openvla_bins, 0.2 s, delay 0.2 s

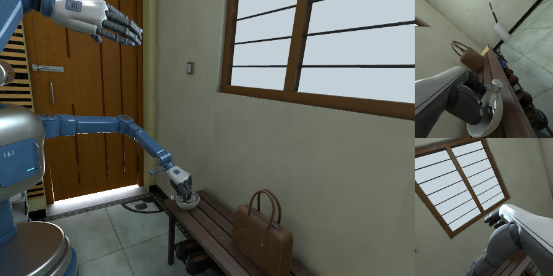R -317 -360 783, 27 19 95, 96 -3 -27, 136, tips 21 -16 175, 30 148 177, 6 149 178, -18 150 173, -40 147 146. L -142 364 1356, 28 94 21, -65 2 76, 21, tips 22 -45 176, 33 -85 178, 9 -88 177, -14 -61 79, -31 -60 72. Camera 780, 7 -96 -26

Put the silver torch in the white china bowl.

128 128 128 128 128 128 255 128 128 128 128 128 128 128 128 128 128 128 128 128 128 128 128 128 128 128 128 128 11 128 128 128 128 128 128 128 128 128 128 128 128 128 128 128
